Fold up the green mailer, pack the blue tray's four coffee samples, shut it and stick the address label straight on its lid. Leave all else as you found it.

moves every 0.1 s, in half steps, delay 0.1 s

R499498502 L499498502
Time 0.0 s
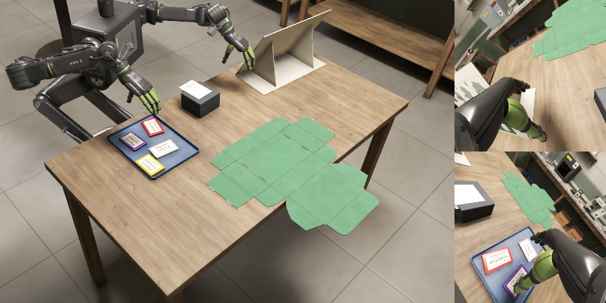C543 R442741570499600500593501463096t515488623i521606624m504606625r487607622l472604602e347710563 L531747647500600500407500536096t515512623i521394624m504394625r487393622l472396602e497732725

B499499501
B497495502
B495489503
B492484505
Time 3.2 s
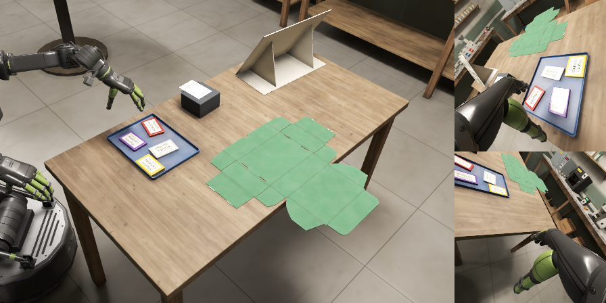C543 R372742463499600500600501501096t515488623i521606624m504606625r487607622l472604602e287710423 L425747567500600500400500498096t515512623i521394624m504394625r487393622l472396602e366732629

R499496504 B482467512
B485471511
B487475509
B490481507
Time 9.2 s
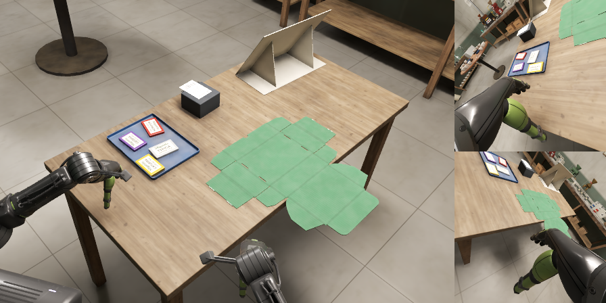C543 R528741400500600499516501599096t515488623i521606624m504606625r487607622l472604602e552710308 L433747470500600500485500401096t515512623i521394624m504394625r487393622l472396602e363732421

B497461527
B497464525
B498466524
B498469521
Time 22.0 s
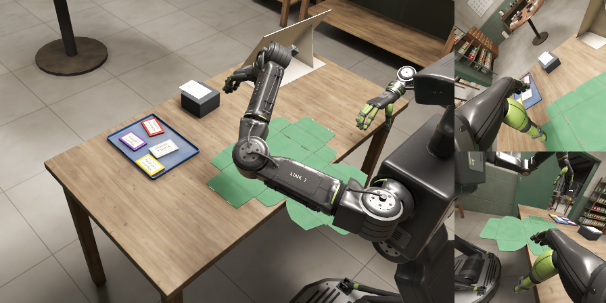C543 R655751554485585450411466469096t515488623i521606624m504606625r487607622l472604602e730717533 L531703532500600500570500428096t515512623i521394624m504394625r487393622l472396602e529688447

R520560464495492551500e500554460
R520556464497498549500e499550458
R517550466500502546500e499544458
R515546467502506540500e500538460
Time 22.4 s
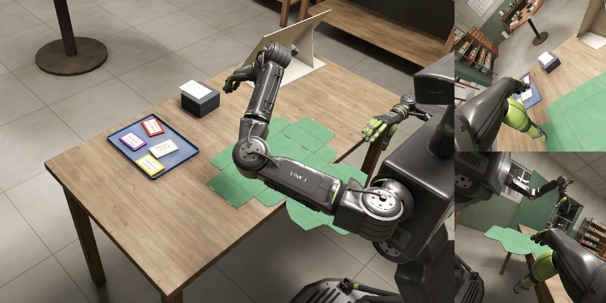C543 R658764547457572445433434467096t515488623i521606624m504606625r487607622l472604602e730730523 L531703532500600500570500428096t515512623i521394624m504394625r487393622l472396602e529688447

R513538471502508534500e501532465
R515532473503510530500e500526466
R514524477502510526500e499520470
R510518482502508520500e498516479
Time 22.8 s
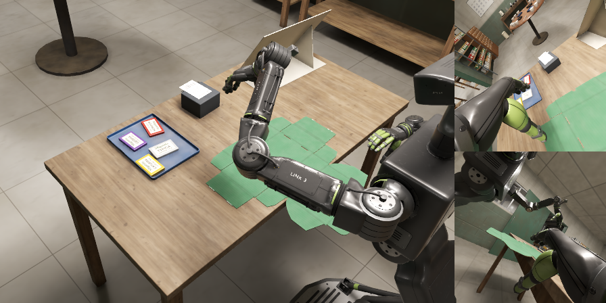C543 R661772542436558450450419470096t515488623i521606624m504606625r487607622l472604602e731737515 L531703532500600499570500428096t515512623i521394624m504394625r487393622l472396602e529688447

R506514487502506513500e498512485
R503506490
R502500494501502503500
hold
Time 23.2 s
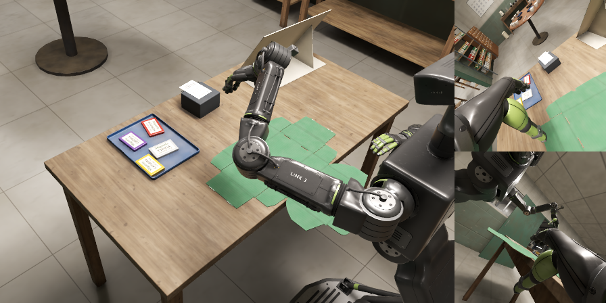C543 R662774540429553453456415471096t515488623i521606624m504606625r487607622l472604602e731740511 L531703532500600499570500428096t515512623i521394624m504394625r487393622l472396602e529688447

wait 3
R499496497
R499494496
hold
hold
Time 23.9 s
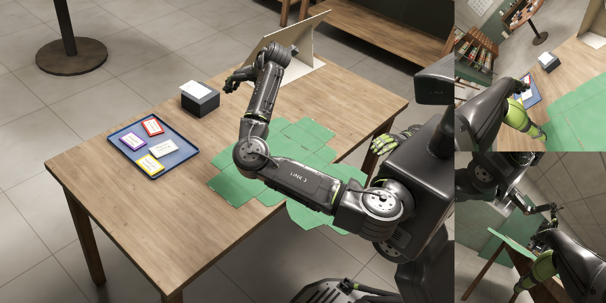C543 R662774540429553453456415471096t515488623i521606624m504606625r487607622l472604602e731740511 L531703532500600499570500428096t515512623i521394624m504394625r487393622l472396602e529688447

hold
R499476497 L505532497512520502500t500490501i500510501m500511500r500511500l500508504
R496458499499496497500 L511568499524540503500t500489501i500512501m500512500r500512500l500509505
R483464501497482482500 L511584497529546503500t500486501i500513500m500512500r500512500
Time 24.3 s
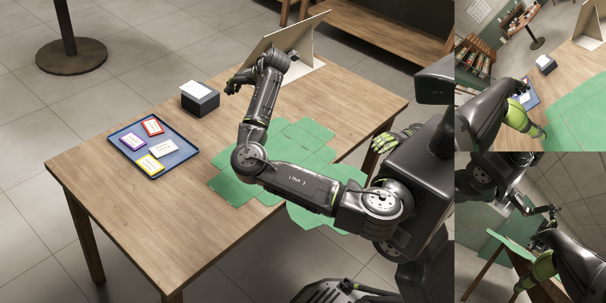C543 R662771540429553453456415471096t515488623i521606624m504606625r487607622l472604602e732739510 L532708533499600505562504422090t515506624i521401626m504400625r488400622l472400605e528691445

R472482502497468470500 L511582497530546503500t500488500i500511500m500512500r500512500l501507503
R472498502501458469500e466478575 L513584500530548503500t500488500i500512500m500512500r500512500l501509503
R484512497510454476500 L513584500531548501500t500488500i500512500m500512500r500512500l500510502
R502534492520454490500 L513582500531548501500t500489500i500511500m500512500r500512500l500513501
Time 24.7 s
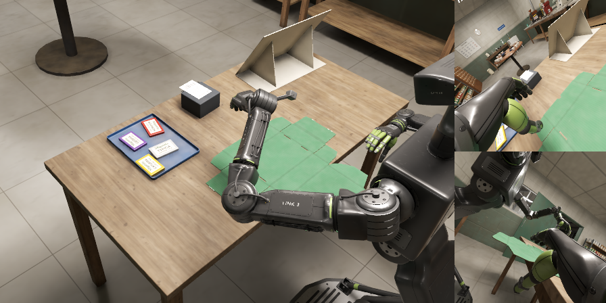C543 R658769540450563440449423462096t515488623i521606624m504606625r487607622l472604602e729734521 L534724533501597524535522409063t515493624i521415625m504414625r488413622l473409609e524709429

R519556487524460503500e464512527 L511580499530548503500t500496500i500502500m500501500r500506500l500508500e505550443
R524572489516484516500e481512509 L511574499527544502500t501484498i500508499m500504499r500504500l500506500
R523578493508506521500e487524488 L509570499525540501500t500497500i500502500m500503500
R516572495500520521500e487534475 L508564500525536501500t500494499i500505500m500504500
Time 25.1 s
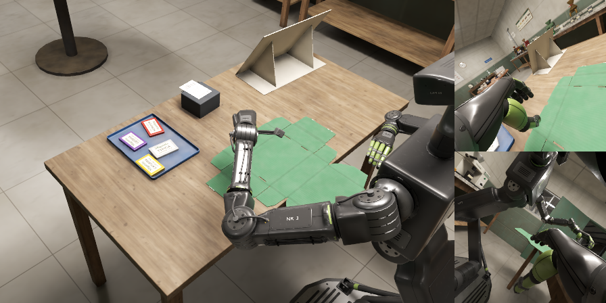C543 R662783538463571440462430440096t515488623i521606624m504606625r487607622l472604602e721736528 L538743535513589543498543410038t516477624i521426625m504423625r488424622l473422610e525721418

R507558498493530515500 L503558503523532501500t499505500i500499500r500501500
R503548499488534511500 L501556503522532503500i500499500e543570516
R500546500484538512500 L504560501524536503500e561582532
R497548501479542512500 L506572502526542504500e570574551
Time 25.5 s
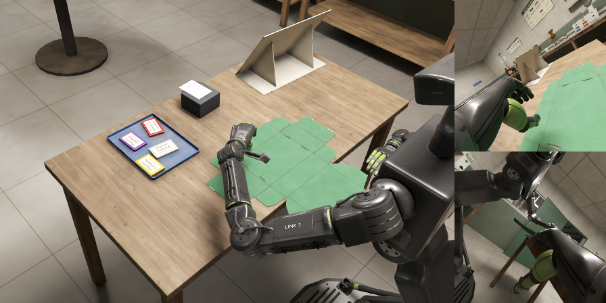C543 R663795539442562446459421454096t515488623i521606624m504606625r487607622l472604602e718743522 L539757536524582552477557421039t515480624i521426625m504425625r488425622l473423610e531732418

R496538501482534509500 L508560502524534503500
R498518499492516504500 L506528500514516502500
hold
R499496496501500498500
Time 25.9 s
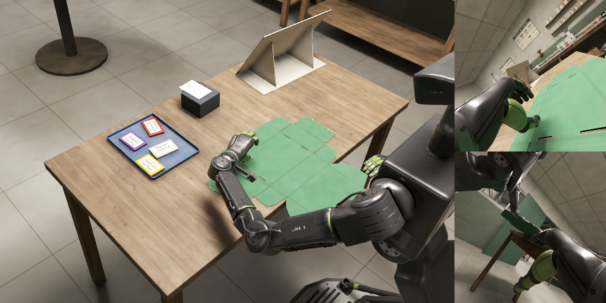C543 R662802540429553453456415471096t515488623i521606624m504606625r487607622l472604602e713750518 L541766537534575557462566435040t515481624i521426625m504425625r488425622l473423610e541742426

hold
R501498498
hold
hold
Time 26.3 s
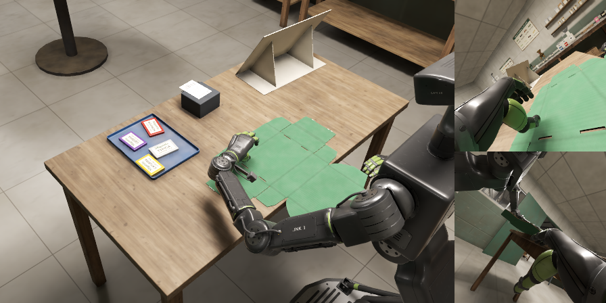C543 R662801540429553453456415471096t515488623i521606624m504606625r487607622l472604602e713750518 L541766536533575557462566435040t515481624i521426625m504425625r488425622l473423610e541742426

L499496496
L499494496
hold
hold
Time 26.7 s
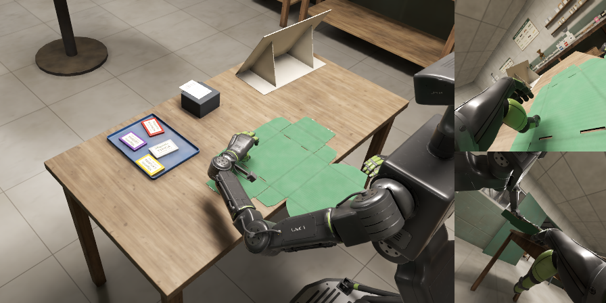C543 R662801540429553453456415471096t515488623i521606624m504606625r487607622l472604602e713750518 L541766536533575557462566435040t515481624i521426625m504425625r488425622l473423610e541742426

hold
R476498476 L501516498500502500500
R452498453 L501532498
R443498442 L501532498
R445496443502502501500 L499524497
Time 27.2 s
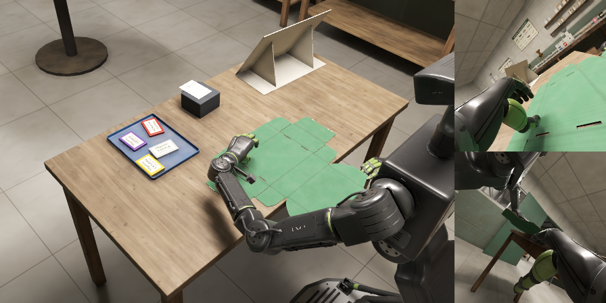C543 R658802536430553453456415471096t515488623i521606624m504606625r487607622l472604602e716751514 L541769536534576556461566435040t515481624i521426625m504425625r488425622l473423610e542743427

R444496445e513506466 L501512498
R444496445e506508473
R444496445e501510471 Lt500501501
R444496445e497514470
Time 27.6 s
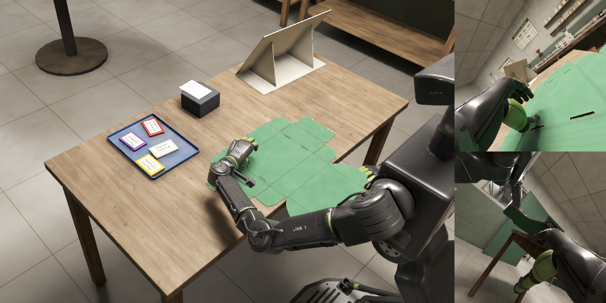C543 R644801523430554453455416471096t515488623i521606624m504606625r487607622l472604602e718752506 L541773536534575556461566435039t515480624i521426625m504425625r488425622l473423610e544744428

R443494447e494514471
R447496450e493514475
R468496467e495508484 L501500498
R489498488e497502495
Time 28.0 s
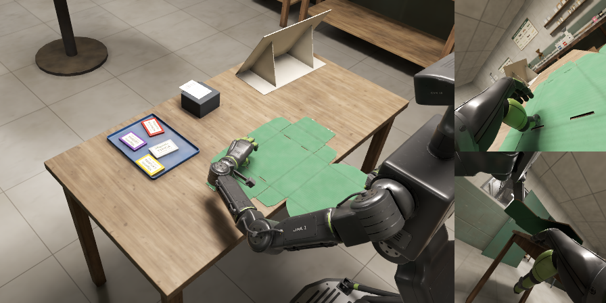C543 R632801511429553453455415471096t515488623i521606624m504606625r487607622l472604602e717755500 L541773536534576556461566435038t515479624i521426625m504425625r488425622l473423610e543744428

Lt501503500
hold
R503498499 Lt501504501
Lt501504501
R503480499501500498500 L501502498
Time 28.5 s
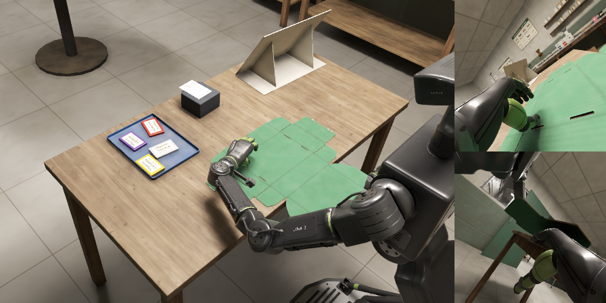C543 R631801510429553454455415471096t515488623i521606624m504606625r487607622l472604602e717755500 L541773536534576556461566435038t515479624i521426625m504425625r488425622l473423610e543744428

R505448497504500495500 L501504498
R506424500506500494500 Lt501505500
R505416504507502492500e555454513 L503504499
R499416510507502490500 Lt500506500
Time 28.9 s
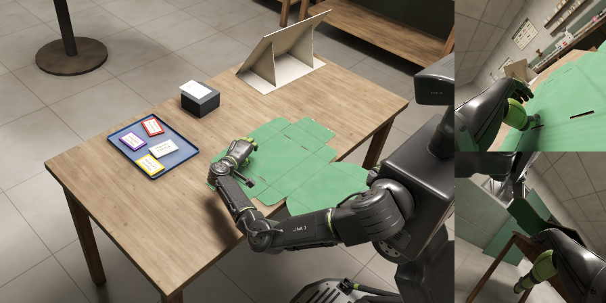C543 R632794510431556454453417469096t515488623i521606624m504606625r487607622l472604602e724751499 L541773536534575556461566435038t515479624i521426625m504425625r488425622l473423610e543744428

R493418515508500488500 Lt500507501
R488420519508500488500 Lt501508501
R483422526508500488500 Lt501509501
R478424531508500488500e510458555 Lt501510501
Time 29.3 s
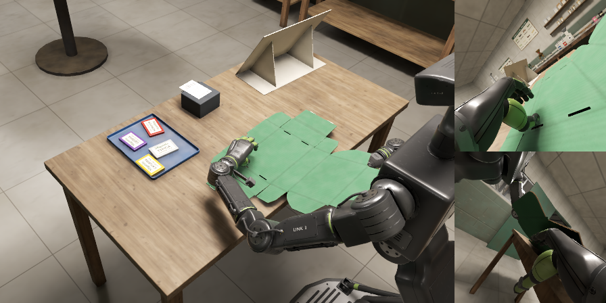C543 R631775512437566459445425464096t515488623i521606624m504606625r488606622l472604602e732741506 L541772536533575557461566435036t514477624i521426625m504425625r488425622l473423610e543744428

R472426535508500488500e501458563 Lt502512502
R467430540508500488500e490460566 Lt502513502
R463436543508500488500r499502499e482464565 Lt502514502
R460442546509500486500e473466567 Lt503516502
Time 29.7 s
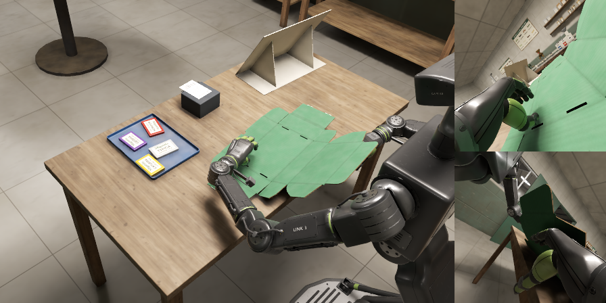C543 R626760520444574463438433459096t515488623i521606624m504606625r488606622l472604602e732732519 L541772536533575557461566435034t514475624i521426625m504425625r488425622l473423610e543744428

R456446547509500486500e464472566 Lt503517502
R453452550511500487500r500499500 Lt504518501
R450460551511500487500l498502499 Lt504518501
R447466555511500487500l498503498 Lt504519501
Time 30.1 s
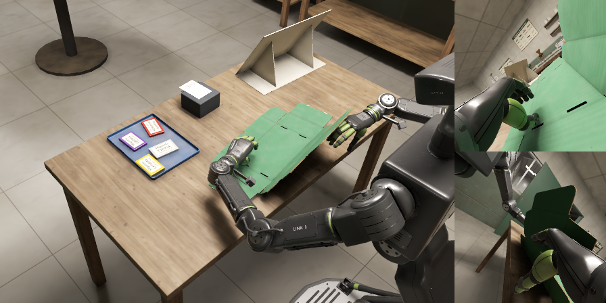C543 R618749530452582468432442455096t515488623i521606624m504606625r487607621l473603603e724726533 L541772537533575557461566436035t514476624i521426625m504425625r488425622l473423610e543744428

R445474556511500487500 Lt504519501
R445482556511500487500
R445490556509500486500l497504498
R457496543508502488500
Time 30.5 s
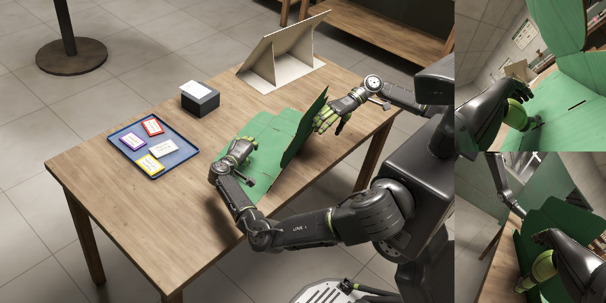C543 R607744543461589474426454451096t515488623i521606624m504606625r487607621l473603603e709727543 L541772537534575557461566436041t517482625i521426625m504425625r488425622l473423610e543744428

R479496519l497504498 Lt501514500
Lt500514500
hold
R501498498l498500500 Lt499513500
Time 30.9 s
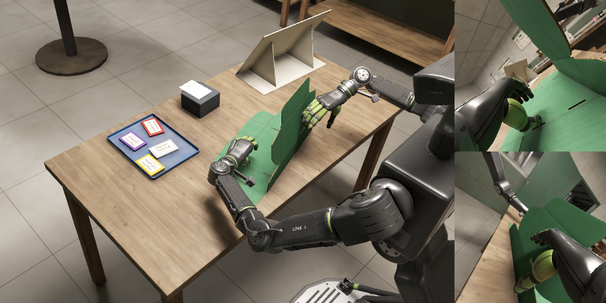C543 R601744549466591478423459450096t515488623i521606624m504606625r487607621l472606601e700728547 L541772537534575557461566436041t517482625i521426625m504425625r488425622l473423610e543744428

hold
R496500501 L493500489
R492500504501500498500l498500500 L480484477t499512500
R489500507 L466476460500496500500
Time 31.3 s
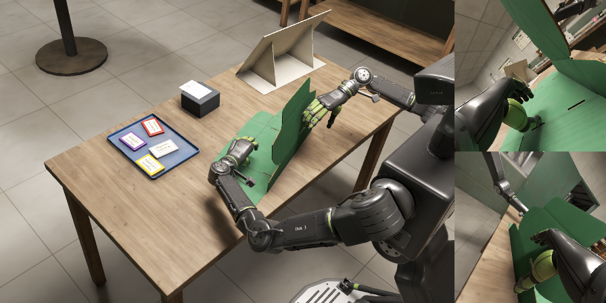C543 R601744550466591478424459450096t515488623i521606624m504606625r487607621l472605602e700728546 L541772536534575556461566435043t516484624i521426625m504425625r488425622l473423610e543744428

R489500507501500496500 L457476443500488500500t499502500
R489502509503500497500l499502499 L453482431500482500500t499491500
R486502512504500495500l500502499 L450486426502478501500t500489500e487500416
R479506519504500493500 L448488425502478501500t500491500
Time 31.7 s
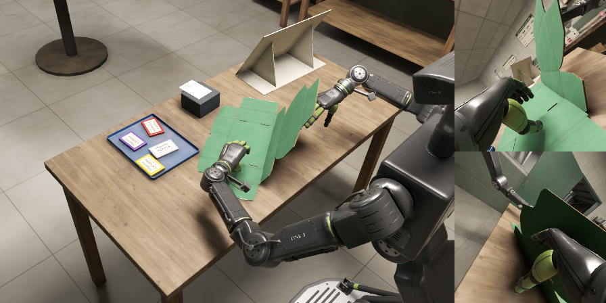C543 R599745552467592478423461450096t515488623i521606624m504606625r487607621l471603603e697728548 L533769527530576558465565433051t515492625i521426625m504425625r488425622l473423610e540744415

R473512527507500492500l500501499 L446490424500478500500
R467518532507498492500l500501499 L447490427501478498500
R466522535507500490500 L447490427501478498500
R466526533508500488500 L459492443500484500500
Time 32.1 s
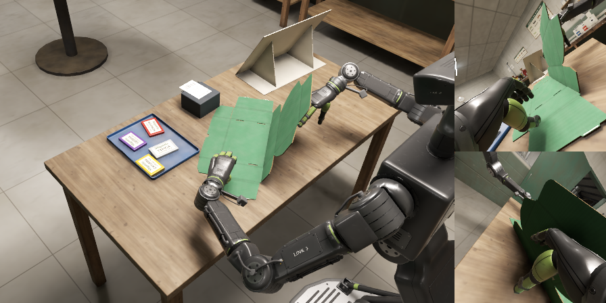C543 R594747557472594482421467448096t515488623i521606624m504606625r487607621l472604603e688728550 L521767511520576562477565428041t515482625i521426625m504425625r488425622l473423610e539743397

R469530532508500488500 L482496471500492500500
R478524524507500492500 L497498495
R490512512l498504497
Rl498505497
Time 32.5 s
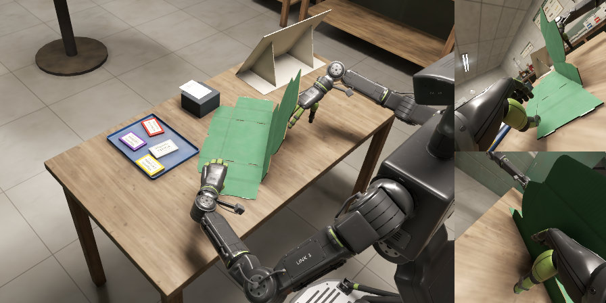C543 R587754565481597486419476446096t515488623i521606624m504606625r487607621l473602603e677727551 L514766502514575564485566426040t515481625i521426625m504425625r488425622l473423610e540742390

hold
Rl498505497
Rl498505497
hold
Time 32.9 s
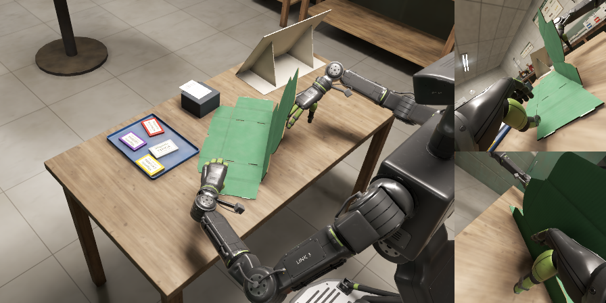C543 R587754566481597487419477446096t515488623i521606624m504606625r487607621l472604602e677727551 L514765502514575564485566426040t515481625i521426625m504425625r488425622l473423610e540742390

L501498498
Rl499501499
hold
hold
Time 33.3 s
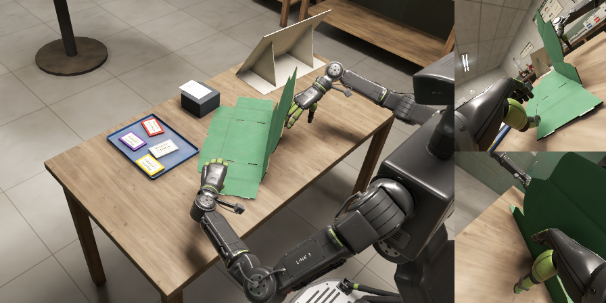C543 R587754566481597487419477447096t515488623i521606624m504606625r487607621l471607600e677727551 L514766502514575564485566426040t515481625i521426625m504425625r488425622l473423610e540742390

Rl499499500
R512486487499500504500l499500500
R534464465493500510500l499500501
R552454447489502515500l500500501e580502492
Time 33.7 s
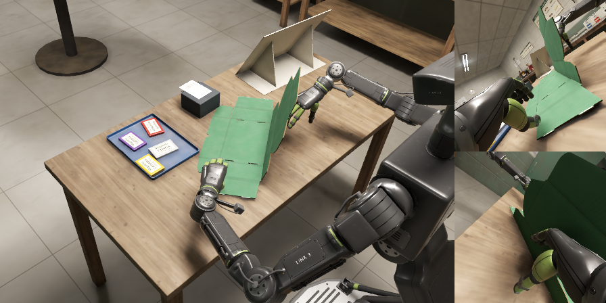C543 R587753565480597487419476447096t515488623i521606624m504606625r487607621l471605601e678727551 L514766502514575564485566426040t515481625i521426625m504425625r488425622l473423610e540742390

R559458439488502519500 Le496496499
R562468438488500519500l500499501
R562480436488500517500
R563494432488500517500
